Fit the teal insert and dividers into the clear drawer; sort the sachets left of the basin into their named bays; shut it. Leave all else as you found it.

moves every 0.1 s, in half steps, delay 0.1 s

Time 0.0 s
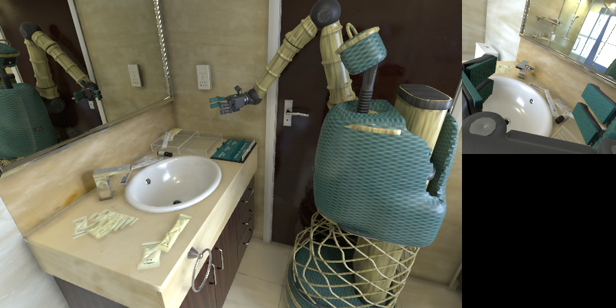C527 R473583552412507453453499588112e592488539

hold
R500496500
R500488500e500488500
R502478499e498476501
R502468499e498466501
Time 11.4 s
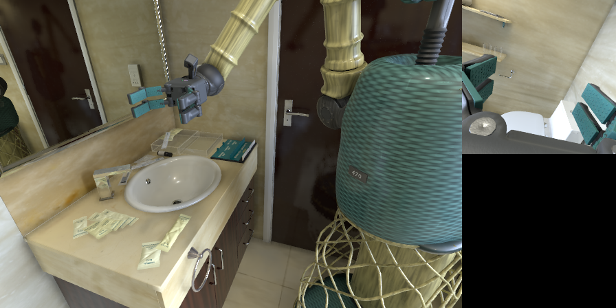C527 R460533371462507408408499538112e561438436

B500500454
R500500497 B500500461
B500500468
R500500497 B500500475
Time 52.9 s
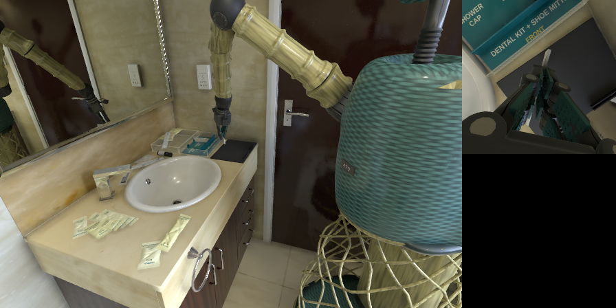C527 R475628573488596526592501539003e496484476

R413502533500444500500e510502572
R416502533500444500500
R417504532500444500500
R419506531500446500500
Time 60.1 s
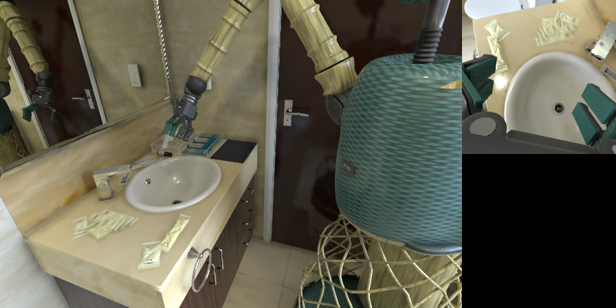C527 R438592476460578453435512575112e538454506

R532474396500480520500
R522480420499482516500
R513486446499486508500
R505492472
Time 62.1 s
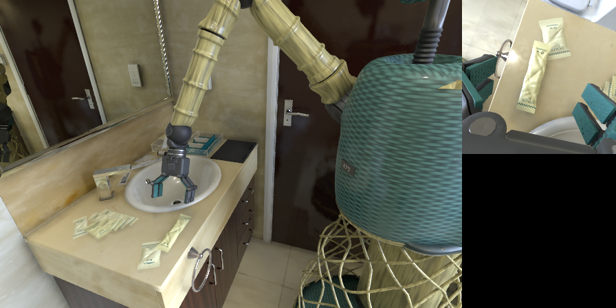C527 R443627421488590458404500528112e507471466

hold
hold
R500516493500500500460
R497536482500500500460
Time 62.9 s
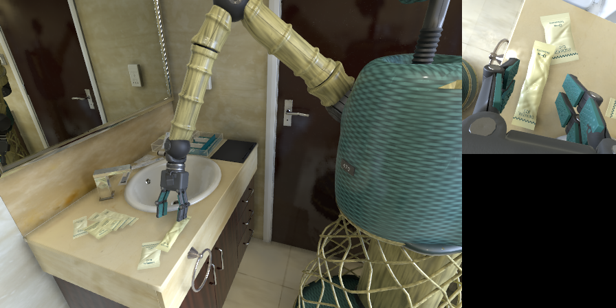C527 R442640416488590458404500528059e499481465

R499544491
R500530497
R500516500
hold
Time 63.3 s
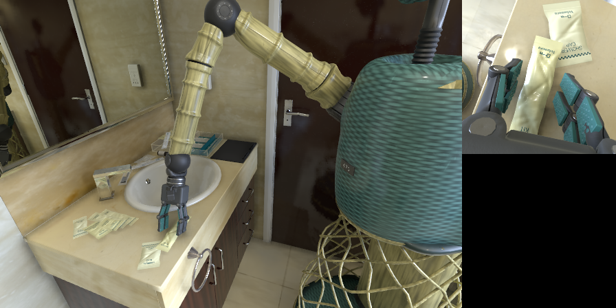C527 R442650414488590458404500528058e492490468

hold
R502498499
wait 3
R500502500
R500504500
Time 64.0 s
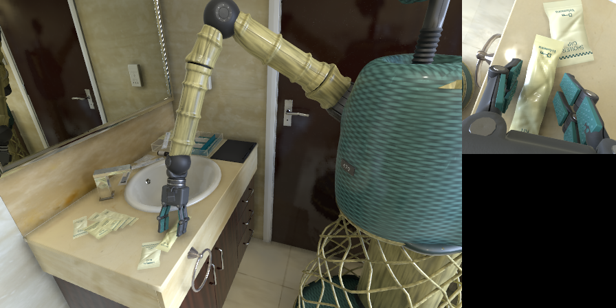C527 R442651414488590458404500528058e492491469

R500506500
R500504500
R502500499
hold
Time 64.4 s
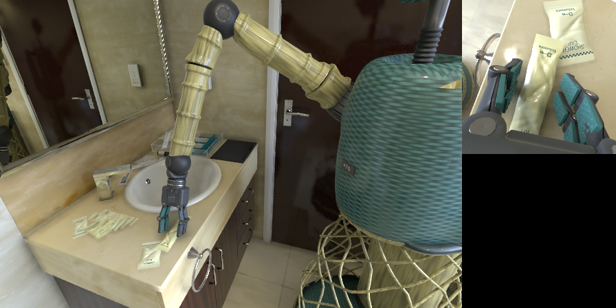C527 R442652414488590458404499528058e491491469

R500500500
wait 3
R500498500500500500460
R500498500500500500460
R502500499500500500460
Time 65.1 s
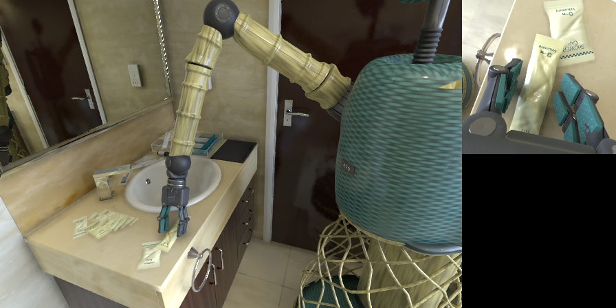C527 R442652414488590458404500528058e491491469

R502502499499500498464
R499504498
hold
R502504499
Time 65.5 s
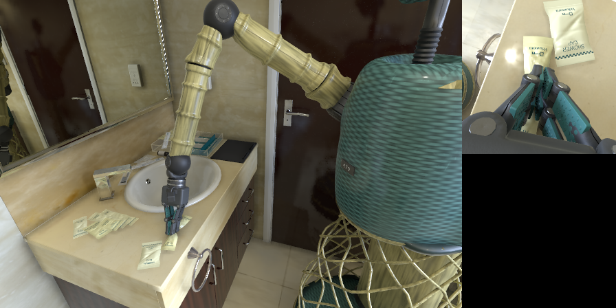C527 R442652414488590458404500528002e491491469

hold
hold
R502500499
R502490499
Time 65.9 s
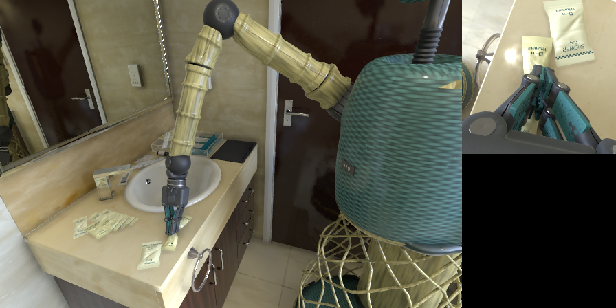C527 R442652414488590458404500528002e491491469

R502466499
R500442500
R502434499
R502444499
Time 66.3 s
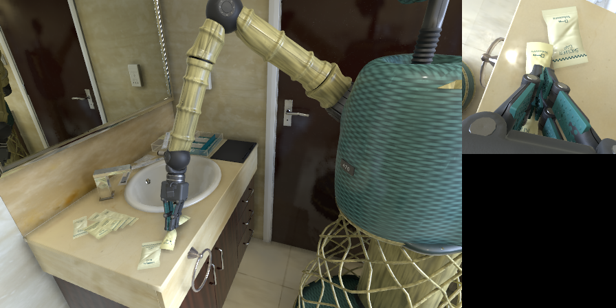C527 R442647414488590458404500528002e495485466

R499470498
R498492501
hold
hold
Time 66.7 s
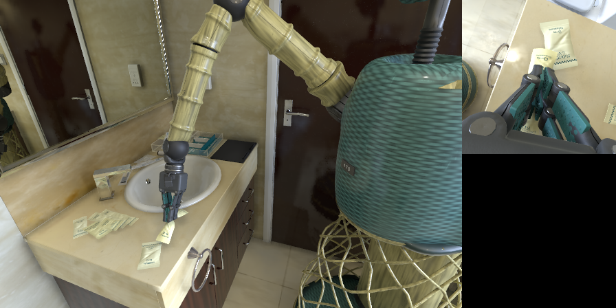C527 R442637414488590458404500528002e500479462

hold
hold
hold
hold
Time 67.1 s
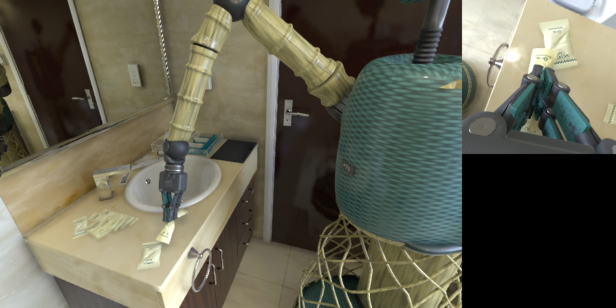C527 R442637414488590458404500528002e500479462

hold
hold
hold
hold
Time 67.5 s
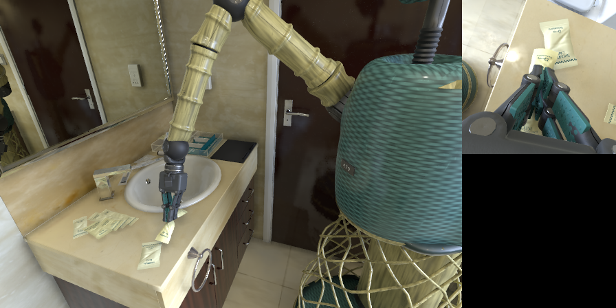C527 R442637414488590458404500528002e500479462

hold
hold
hold
hold
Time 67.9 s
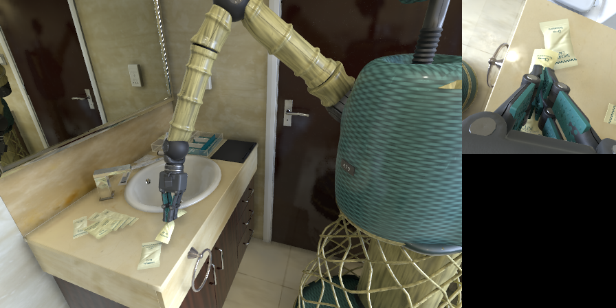C527 R442637414488590458404500528002e500479462

hold
hold
hold
hold
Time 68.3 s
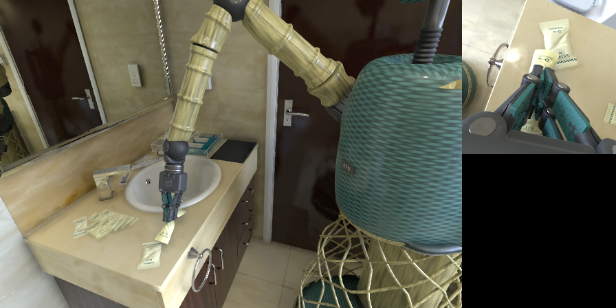C527 R442637414488590458404500528002e500479462

hold
hold
hold
hold
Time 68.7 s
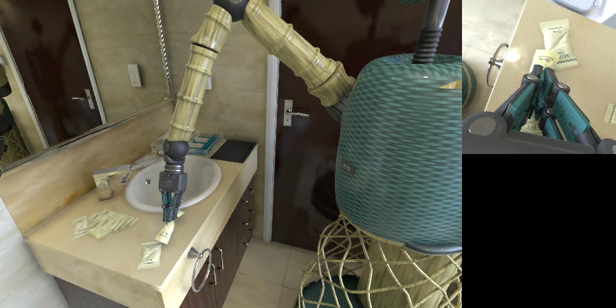C527 R442637414488590458404500528002e500479462

hold
hold
hold
hold
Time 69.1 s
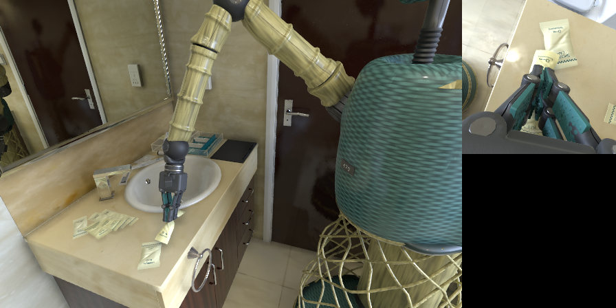C527 R442637414488590458404500528002e500479462

hold
hold
hold
hold
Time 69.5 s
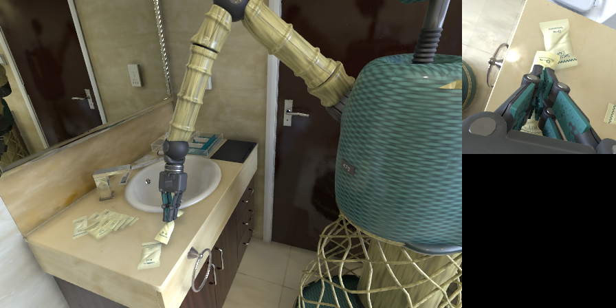C527 R442637414488590458404500528002e500479462

hold
hold
hold
hold
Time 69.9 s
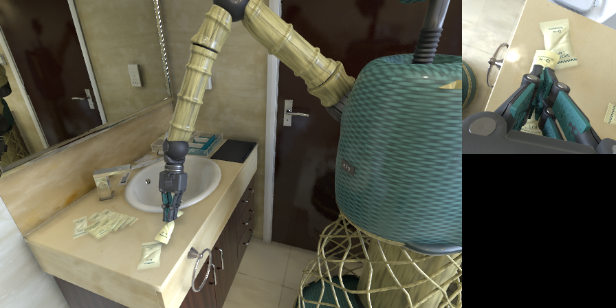C527 R442637414488590458404500528002e500479462

hold
hold
hold
hold
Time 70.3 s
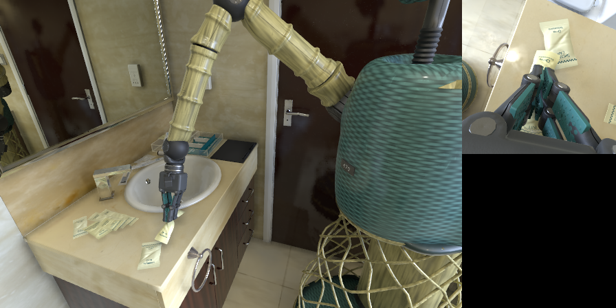C527 R442637414488590458404500528002e500479462

hold
hold
hold
hold
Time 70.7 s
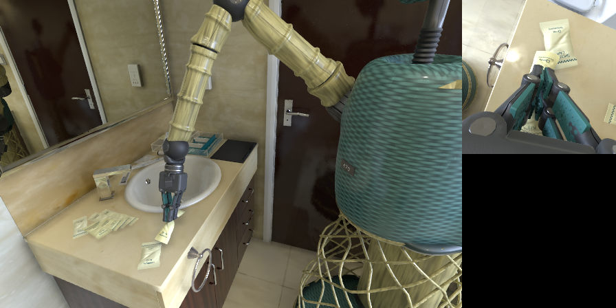C527 R442637414488590458404500528002e500479462

hold
hold
hold
hold
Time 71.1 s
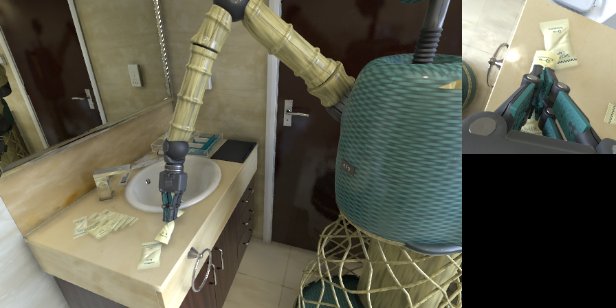C527 R442637414488590458404500528002e500479462

R501472502501502502500
R501446509500506500500
R502438540500520497500
R500448576499536496500
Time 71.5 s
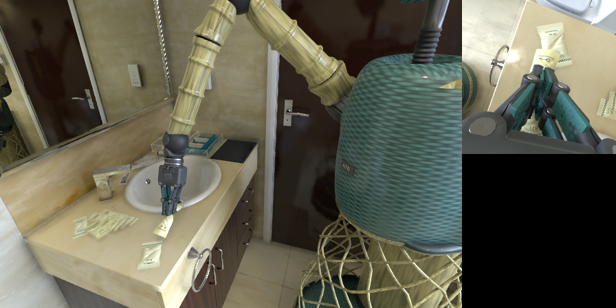C527 R442630416486590458405500532002e504474461

R493468601498548494500
R493486613500554490500
R493494613502554489500e518484514
R493494611503554490500
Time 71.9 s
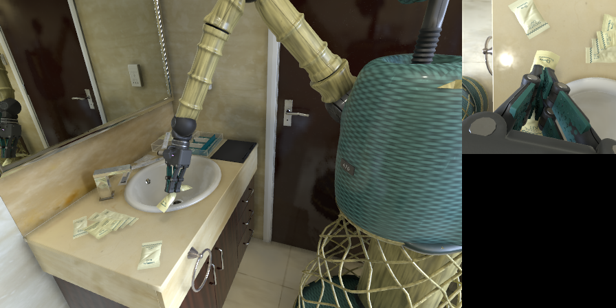C527 R441624439477591464423506564002e512466467

R495494614503556490500
R497496616505556489500
R497496616506556491500
R499496612507554493500
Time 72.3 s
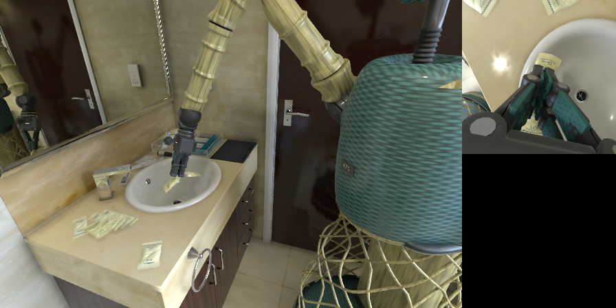C527 R440622464472593477456509590002e515464467

R501496615507554493500
R503498618508556494500e488516449
R505500617508556494500e482520454
R508500615509556496500e477526455
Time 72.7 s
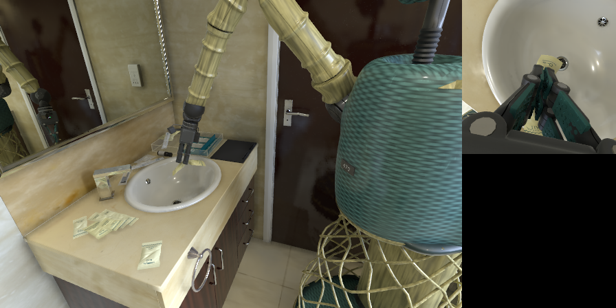C527 R440621490470595493497507600002e514465459

R510500613510556497500e473534458
R513502614509556499500e466540460
R515502617509556499500e460548462
R517504616509556499500e458554469
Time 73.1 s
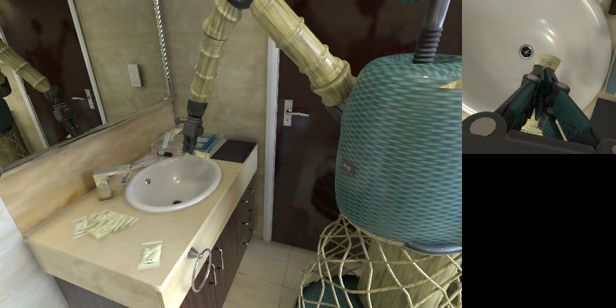C527 R442621512471595508534502594002e508472451

R520504614509556499500e456560470
R523504614510556500500
R524504616510556500500
R524504613510554500500
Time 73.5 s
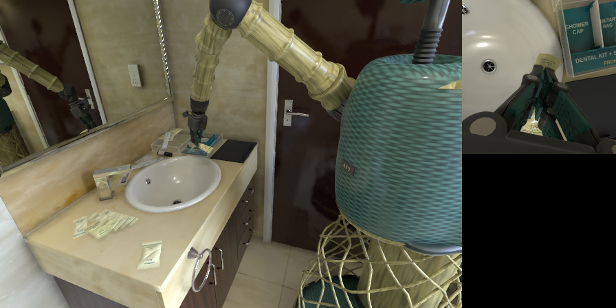C527 R447622541480594526573497568002e499484447

R529504612510556500500
R531504613511556502500e449586507
R531504613510556503500
R531504613510554503500
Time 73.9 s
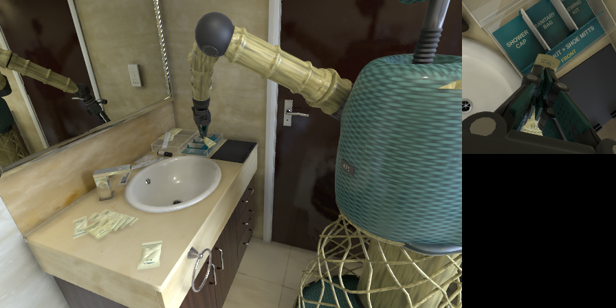C527 R453622566492592537595495531002e487502446

R533506612508554504500
R534506609508554504500
R533510604506552505500e468578565
R527514593505546504500
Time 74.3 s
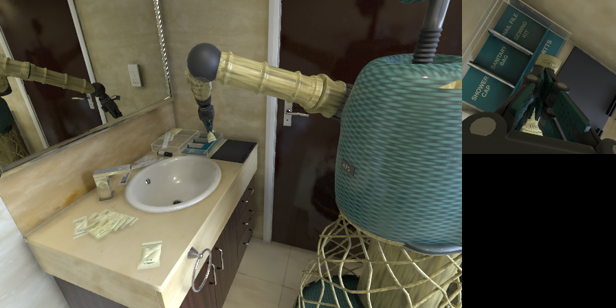C527 R460623591506590542600498490002e478521456

R519526560502530503500
R507536524501514502500
R501522504503504500500
R500506497
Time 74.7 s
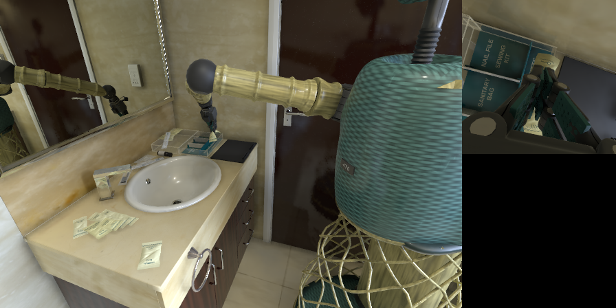C527 R463630602513590542596500471002e474534467

hold
hold
hold
hold
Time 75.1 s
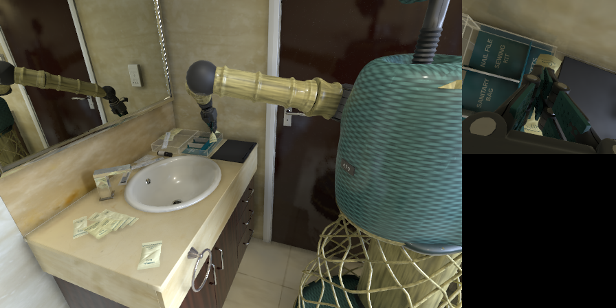C527 R463630602512590542596500471002e473535466

hold
hold
hold
hold
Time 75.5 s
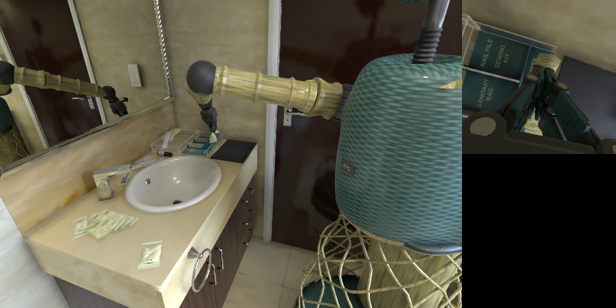C527 R463630602512590542596500471002e473535466

hold
hold
hold
hold
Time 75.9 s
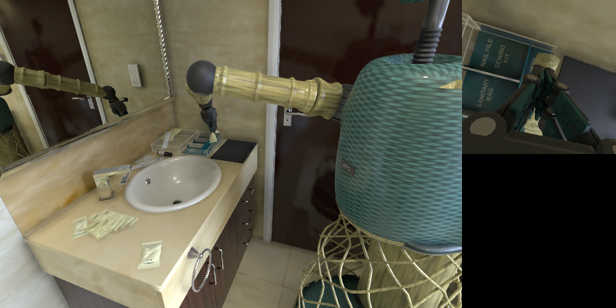C527 R463630602512590542596500471002e473535466

hold
hold
hold
R500516500
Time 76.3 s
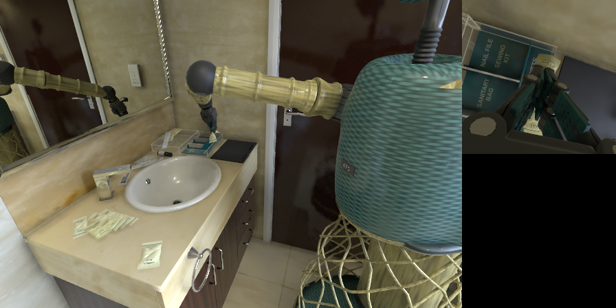C527 R463630602512590542596500471002e473535466

R497536500
R497548500500498500500
R499548498
R502540499
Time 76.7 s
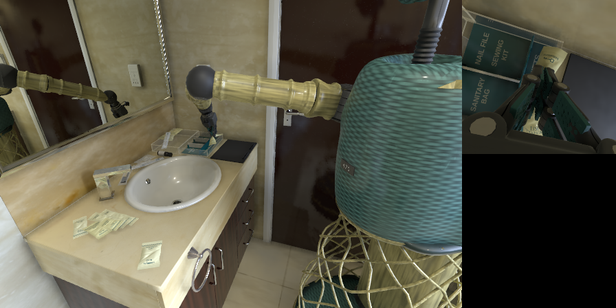C527 R463638602512590542596500472002e472539468

R502534499498500501500
R502532499e498512511
R500528500e499510508
R500516497e499506506
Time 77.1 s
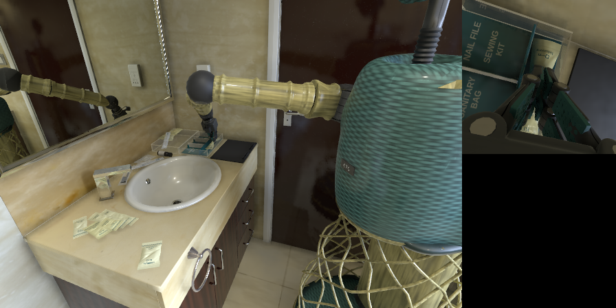C527 R463646602512590542596500472002e472543470

Re500502500
hold
R500498500
hold
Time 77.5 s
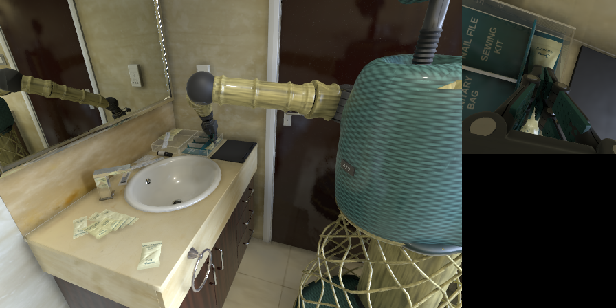C527 R463648602512590541596500472002e472544470

hold
hold
hold
R502498499
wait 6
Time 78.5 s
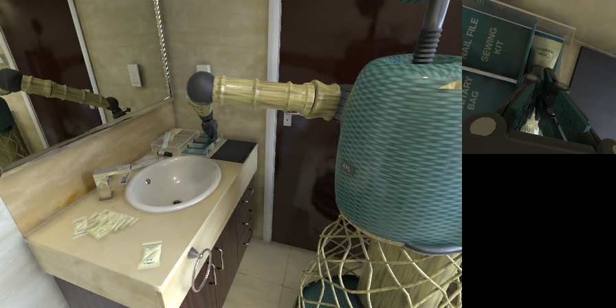C527 R463648602512590541596500472002e472544470

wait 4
R500498500500500500510
R500498500500500500507
hold
hold
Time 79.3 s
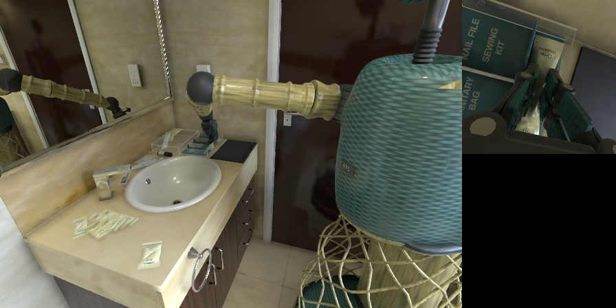C527 R463647602512590541596500472013e472544470

R502494499
R502474499
R500446497
R498418487500494500500e510446476
